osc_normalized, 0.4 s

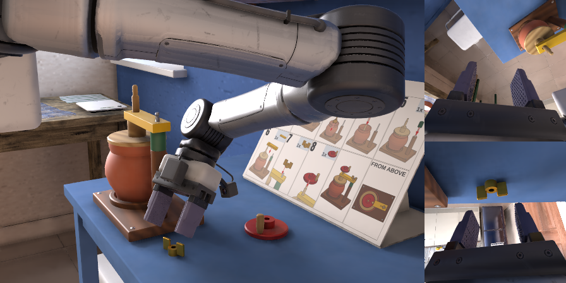R 273 -112 59, -54 -21 -82, 37 -93 0, 58. L 435 225 406, 0 0 -100, -71 -71 0, 56. Camera -7 -741 373, 48 84 -25, 87 -49 0

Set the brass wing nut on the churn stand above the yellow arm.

[0.003, -0.002, -0.162, 0.000, 0.000, 0.000, -0.24, 0.000, 0.000, 0.000, 0.000, 0.000, 0.000, -0.20]
